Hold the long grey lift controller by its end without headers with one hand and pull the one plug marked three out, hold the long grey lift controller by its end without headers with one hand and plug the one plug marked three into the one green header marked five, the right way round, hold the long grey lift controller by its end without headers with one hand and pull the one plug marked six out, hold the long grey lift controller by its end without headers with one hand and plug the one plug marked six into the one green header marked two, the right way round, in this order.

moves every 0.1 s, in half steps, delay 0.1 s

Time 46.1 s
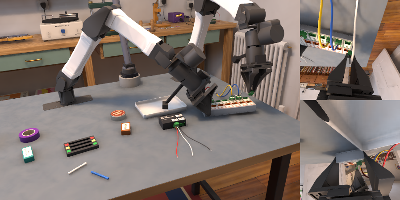C524 R546607457570571502497499600070 L586593461501594465600499500014

R397618529514504553500
L496506497
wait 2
R422588519512502540508 L480478499501502506500
R452554511508502526500 L462454500499500510500
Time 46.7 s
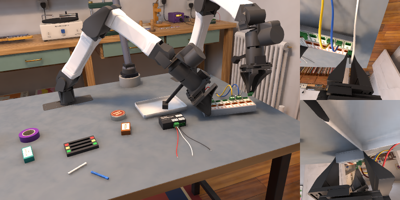C524 R547606457571571502497499600070 L585593461501594466600499500014

R483516504502500510500 L448434498496500512500
R510486499501500496510 L438426493492498513500
L427436487486498510500
R508488499499500496500 L423452485480498509500
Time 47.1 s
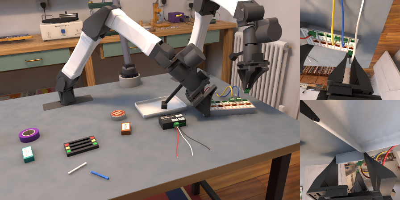C524 R547606458570571503497499600075 L579588461497594466600503499014

R509472493496506487500 L419464488478496509500
R512456488491510476500 L414480495480496509500
R504454486492512474500 L416488496482496510500
R493456491491512476500 L422490492481496507500
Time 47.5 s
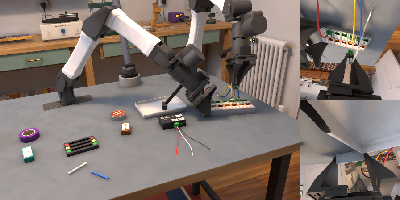C524 R546606457573568501498500600075 L568586461495592461600505499014

R493460493494510483500 L437500491481496503500
R497464493496508487486 L453514493484494498500
R503464494 L468540495493496495500
L480562497499496496500
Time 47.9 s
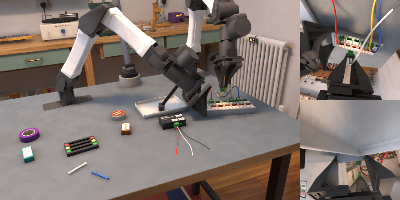C524 R544606457575566499501501600070 L559589462493591459600507498014

L492562501501496496500
L500554500503496496500
L502540500
L502530498503498496500
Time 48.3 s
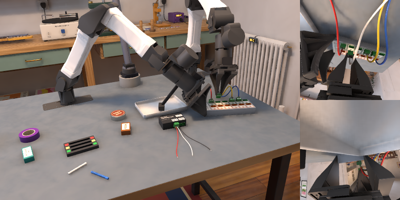C524 R544606458575566499501501600070 L558595463493591459600507498014

L500524500
hold
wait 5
L500528500505496497500
L498534500505496495500
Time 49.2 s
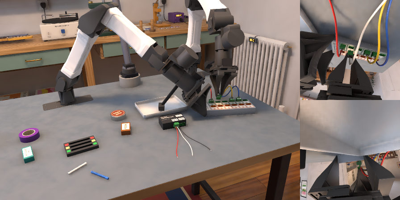C524 R544606457575566499501501600070 L558595463494591459600506498014

L497540504507496495500
L497544510511496496500
L497546518512496498500
L503542523514496498500
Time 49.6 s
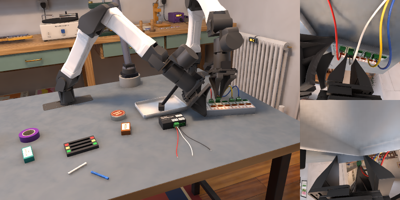C524 R544606457575566499501501600070 L557598463495592460600505499014

L520530531513498494500
L537520540511498492500
L540520557518496490500
L536522570526496490500
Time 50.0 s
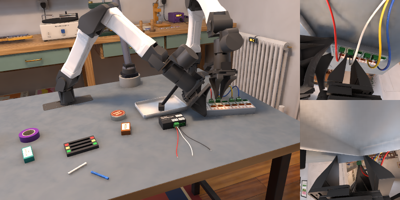C524 R544606457575566498501501600070 L558598464495592461600505499014

L533524578541494482500
L532528582554492476500
L526532583561492473500
L519532574563494473500
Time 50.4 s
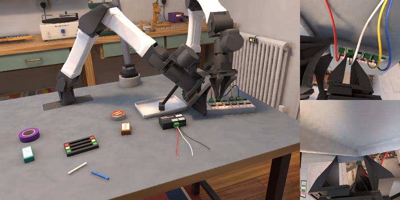C524 R545606459575566499500501600070 L559599466498594467600503500014

L509536560556496480500
L501538551550498487500
L497538544541498494500
L498540542533498497500
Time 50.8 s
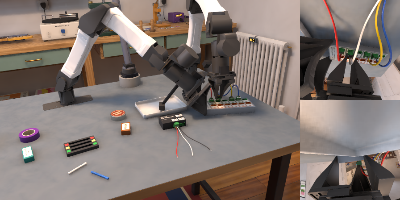C524 R545606459575566499500501600070 L558599465503597478600497500014

hold
L502538543
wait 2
L498560556531496511500
L494580570535496523500
L488594581538496530500
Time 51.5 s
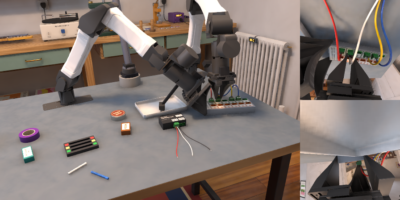C524 R545606459575566499500501600070 L558599465502598478600498500014

L484602593540496528500
L482604596539498512500
L484600597539500494500
L484596595540502488500
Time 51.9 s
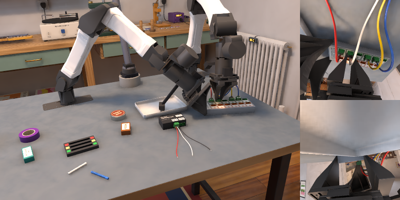C524 R545606459575566499500501600070 L558601466496597476600505501014

L488594593
L488594593547498499500
L490592594549498507500
L488592593549498509500
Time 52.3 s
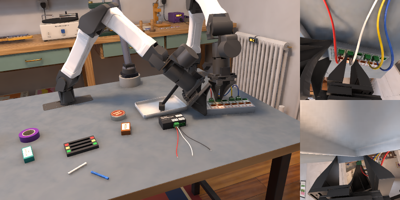C524 R545606459575566499500501600070 L558600465501596473600499501014

L489586589547498509500
L493560560532500505500
L500524524514502500500
L507490497499502496500
L509464477487502492500
L510458473485502492500
L509462477
L508478487493502495500
L505496497500500498500
L504500501502500498500
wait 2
R499482494498502498510 L502500498500500500510
R494494499500500502500 L501500496500500500508
R487472494
R475448488500502502500 L500496498
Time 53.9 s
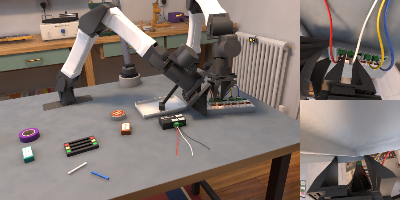C524 R545606459575566499500501600075 L558600465501596473600500501022

R452432495501500506500 L501474506502500498500
R429418504503496509500 L504448515506500499500
R420402508 L508414517508502499500
R417402514501496504500 L513386518506504499500
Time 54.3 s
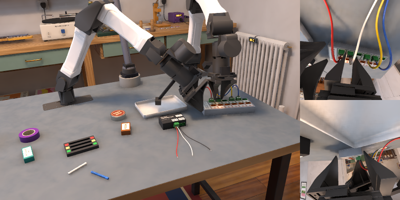C524 R539598459573568499500501600075 L558597466501597475600500501022

R434422525501498504500 L524376532502508500500
R453446533501502504500 L538380554499508504500
R467472531 L553388577499508504500
R476490525501504506500 L557396579497506504523
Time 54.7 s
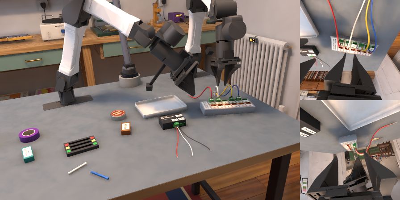C524 R533587461575566499500501600075 L563583469501597474600499500022

L547410562495504503500
L530428541493504503533
L513448520493504503500
L503466509493504503500
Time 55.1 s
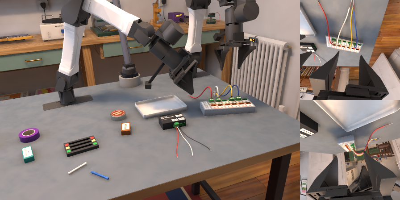C524 R533587462574568499500501600075 L571574476501596473600499501059

hold
hold
hold
hold
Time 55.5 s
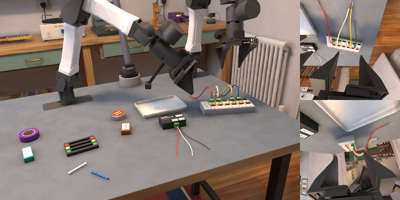C524 R533587462574568499500501600075 L571573476500596473600500501059

hold
hold
hold
hold
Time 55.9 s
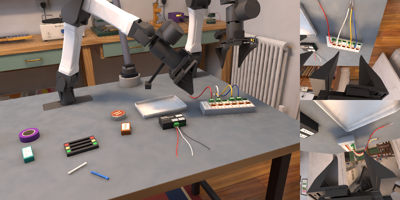C524 R533587462574568499500501600075 L571573476500596473600500501059

hold
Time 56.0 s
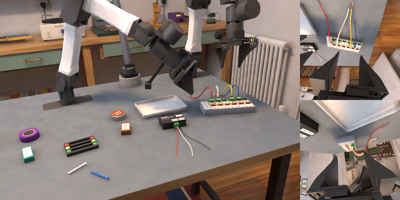C524 R533587462574568499500501600075 L571573476500596473600500501059

hold
hold
hold
hold
hold
hold
hold
R485494508
done
